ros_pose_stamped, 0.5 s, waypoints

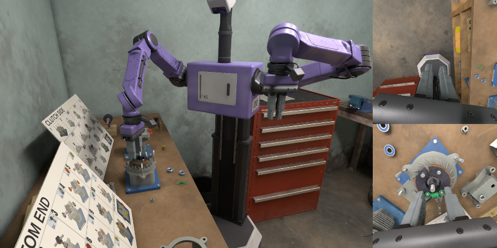R 557 -132 129, 0 0 -100, 97 26 0, 37. L 420 330 317, 0 0 -100, 48 -88 0, 13. Base. Camera 1124 463 534, -79 -50 -34, -53 85 -1
right_pose: {position: {x: 0.5567, y: -0.1325, z: 0.1290}, orientation: {x: 0.610, y: 0.793, z: -0.001, w: 0.002}}
right_gripper: {position: 0.0371}
left_pose: {position: {x: 0.4203, y: 0.3298, z: 0.3174}, orientation: {x: -0.969, y: -0.245, z: -0.002, w: 0.000}}
left_gripper: {position: 0.0131}
base: {forward: 0.0000, left: 0.0000, turn_left: 0.000}

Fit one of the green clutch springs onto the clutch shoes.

right_pose: {position: {x: 0.5568, y: -0.1323, z: 0.1110}, orientation: {x: 0.610, y: 0.793, z: -0.001, w: 0.001}}
left_pose: {position: {x: 0.4204, y: 0.3298, z: 0.3173}, orientation: {x: -0.970, y: -0.245, z: -0.002, w: 0.000}}
